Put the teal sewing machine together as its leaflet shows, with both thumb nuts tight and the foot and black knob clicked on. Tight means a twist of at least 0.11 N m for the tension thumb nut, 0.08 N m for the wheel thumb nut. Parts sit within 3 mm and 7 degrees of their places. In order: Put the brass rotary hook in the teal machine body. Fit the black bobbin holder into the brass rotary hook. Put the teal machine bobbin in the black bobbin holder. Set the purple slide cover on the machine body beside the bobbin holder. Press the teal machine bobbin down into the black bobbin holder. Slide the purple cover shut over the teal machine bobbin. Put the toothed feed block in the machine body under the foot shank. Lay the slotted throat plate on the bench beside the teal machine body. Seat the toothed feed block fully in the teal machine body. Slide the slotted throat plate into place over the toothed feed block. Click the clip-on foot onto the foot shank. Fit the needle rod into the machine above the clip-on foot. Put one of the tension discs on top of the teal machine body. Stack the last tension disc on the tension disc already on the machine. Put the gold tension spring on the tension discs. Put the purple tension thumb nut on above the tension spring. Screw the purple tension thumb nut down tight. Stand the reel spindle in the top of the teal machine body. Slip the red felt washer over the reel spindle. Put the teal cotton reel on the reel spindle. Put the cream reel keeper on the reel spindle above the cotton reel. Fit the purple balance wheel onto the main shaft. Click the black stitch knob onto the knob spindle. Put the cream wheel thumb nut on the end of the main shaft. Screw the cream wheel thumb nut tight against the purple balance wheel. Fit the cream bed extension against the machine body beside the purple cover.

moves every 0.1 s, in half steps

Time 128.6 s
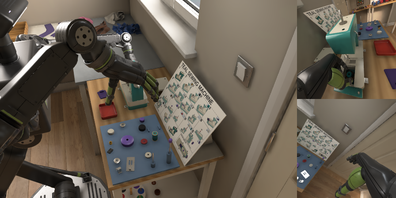C540 R486605376499600500596501530096t515488623i521606624m504606625r487607622l472604602e420587313 L466713555476594476427499568016t515474625i515431626m506455571r490460565l479461559e397657551

L491484502m500500502
L496492501
Lm500501501
Lm500501501
hold
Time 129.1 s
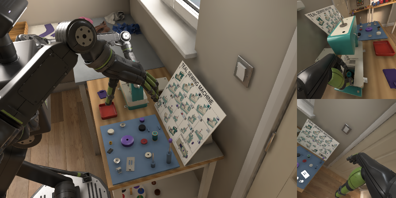C540 R486605376499600500596501530096t515488623i521606624m504606625r487607622l472604602e420587313 L466711555476594476427499568016t515474625i515432625m506456573r490460566l479461560e396656552

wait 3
L498500498t500498500i500501500
L503508495t500494500i500505500
L506514491
L504510493t500495500i500505500
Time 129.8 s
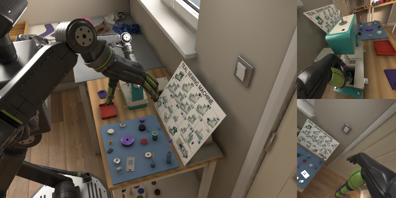C540 R486604376499600500596501530096t515488623i521606624m504606625r487607622l472604602e420587313 L466713554476594476427499568009t516470625i515435626m506456574r490460566l479461560e397657551

Lt499495500i500505500
Lt499495500i500505500
Lt499495500i500506500
Lt500495500i501506500
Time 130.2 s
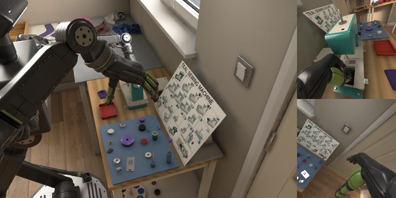C540 R486605376499600500596501530096t515488623i521606624m504606625r487607622l472604602e420587313 L467714554476594476427499568001t515465625i516441626m506456574r490460566l479461560e397657551

L498500500t500495500i501506500
L498502500t500495500i501506500
L500504498t500498499i500504499
L500504498t501493498i501507498m500500499r500500499l500500499
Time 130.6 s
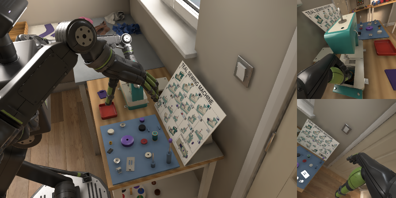C540 R486605376499600500596501530096t515488623i521606624m504606625r487607622l472604602e420587313 L467715554476594476427499568000t515460625i516447626m506456574r490460566l479461560e398658551

L498504500t501490496i502510496m500500497r500500497l500500497
L496504501l501500497
L498504500m500500497r500500497
L498498500m500500497r500500497l501499497
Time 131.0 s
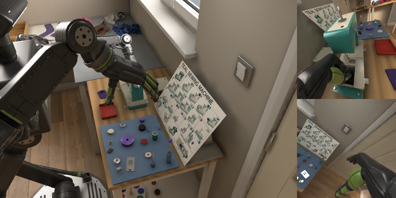C540 R485604376499600500596501530096t515488623i521606624m504606625r487607622l472604602e420587313 L467715554476594476427499568000t515458624i517448625m506456570r490460562l479461557e398658551

Lm500500497
Lm500500497r500500497
Lm500500497r500500497l500500498
Lm500500497l500500498
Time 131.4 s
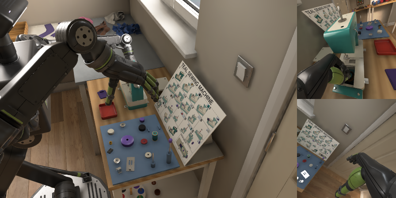C540 R486605376499600500596501530096t515488623i521606624m504606625r487607622l472604602e420587313 L467715554476594476427499568000t515458624i517448625m506456567r490460559l479460554e398658551

Lm500500497r500499498l500500498
Lm500500497r500499498l500499498
L498500498m500499498
L499500496r499499499
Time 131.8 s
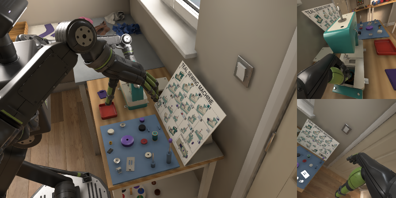C540 R486605376499600500596501530096t515488623i521606624m504606625r487607622l472604602e420587313 L467715554476594476427499568000t515458624i517448625m506456563r491459557l479459551e398658551

L501500496m500499499l500499499
L502500500r499498499
L502500502
L499500504
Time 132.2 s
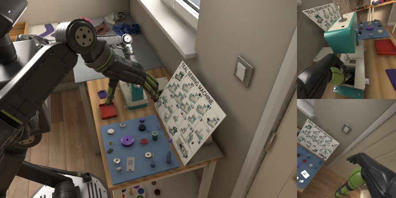C540 R486605376499600500596501530096t515488623i521606624m504606625r487607622l472604602e420587313 L467715554476594476427499568000t515458624i517448625m506455563r490457556l478458551e399658550

L495500503
L491500502
L490500500
L493500496
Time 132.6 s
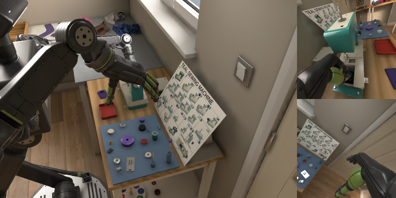C540 R486605376499600500596501530096t515488623i521606624m504606625r487607622l472604602e420587313 L466715554476594476427499568000t515458624i517448625m506455563r490457556l478458551e398658551

L495500495
L497500493
L499500494
L503500495t501492498
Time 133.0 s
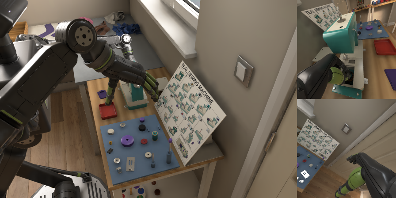C540 R486604376499600500596501530096t515488623i521606624m504606625r487607622l472604602e420587313 L466715553476594476427499568000t515458624i517448625m506455563r490457556l478458551e397658551

L505502497t501491497
L504502501
L500500502t501491497
L494500501
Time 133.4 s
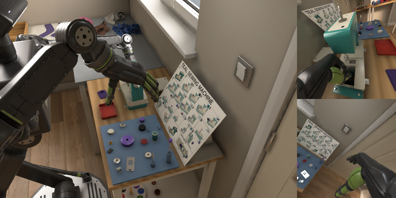C540 R486605376499600500596501530096t515488623i521606624m504606625r487607622l472604602e420587313 L467715554476594476427499568000t515458624i517448625m506455563r490457556l478458551e399658550

hold
L496498501
L496494501
L496490499
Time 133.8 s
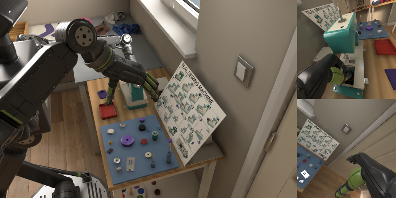C540 R486605376499600500596501530096t515488623i521606624m504606625r487607622l472604602e420587313 L466715554476594476427499568000t515458624i517448625m506455563r490457556l478458551e398658551

L498486500
L498482502
L495484503
L493488503
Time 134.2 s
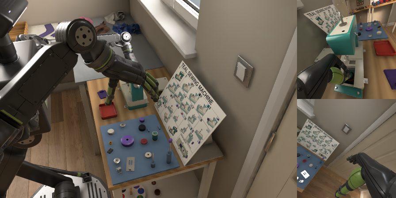C540 R486605376499600500596501530096t515488623i521606624m504606625r487607622l472604602e420587313 L466712554476594476427499568000t515458624i517448625m506455563r490457556l478458551e397657552

hold
hold
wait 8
L498496498
hold
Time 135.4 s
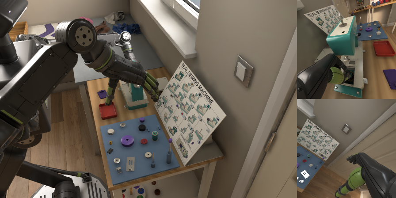C540 R486605376499600500596501530096t515488623i521606624m504606625r487607622l472604602e420587313 L466712554476594476427499568000t515458624i517448625m506455563r490457556l478458551e396657552

hold
hold
L502508498
L503514497
L503510495
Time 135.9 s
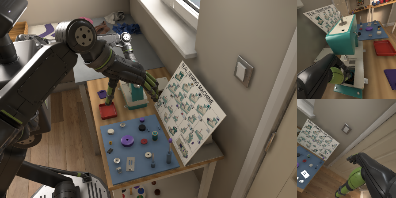C540 R486604376499600500596501530096t515488623i521606624m504606625r487607622l472604602e420587313 L466713554476594476427499568000t515458624i517448625m506455563r490457556l478458551e397657551

hold
hold
hold
L498498500
L498502500
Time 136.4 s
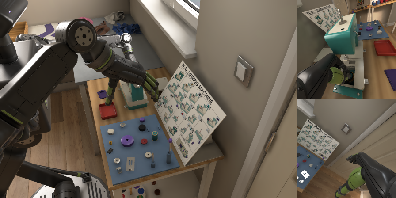C540 R486605376499600500596501530096t515488623i521606624m504606625r487607622l472604602e420587313 L467714554476594476427499568000t515458624i517448625m506455563r490457556l478458551e397658551

L498506500
L498506500
L498504500
L498502500
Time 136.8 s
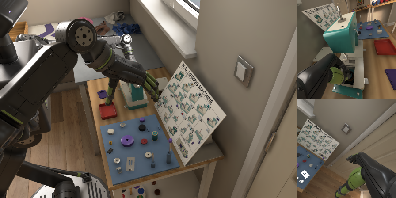C540 R486605376499600500596501530096t515488623i521606624m504606625r487607622l472604602e420587313 L467715554476594476427499568000t515458624i517448625m506455563r490457556l478458551e398658551

L498504500
L498498500
hold
hold
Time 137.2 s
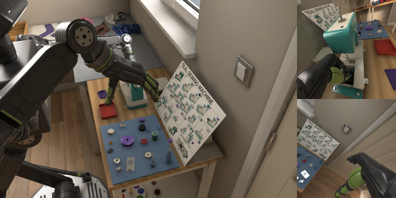C540 R486605376499600500596501530096t515488623i521606624m504606625r487607622l472604602e420587313 L467715554476594476427499568000t515458624i517448625m506455563r490457556l478458551e398658551

hold
L498498500
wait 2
L498500498
L499502496
L500502498
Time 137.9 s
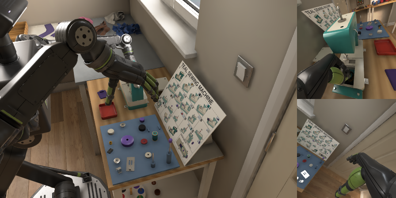C540 R486604376499600500596501530096t515488623i521606624m504606625r487607622l472604602e420587313 L467715554476594476427499568000t515458624i517448625m506455563r490457556l478458551e398658551

L502502500
L502502502
L499502504
L495502503
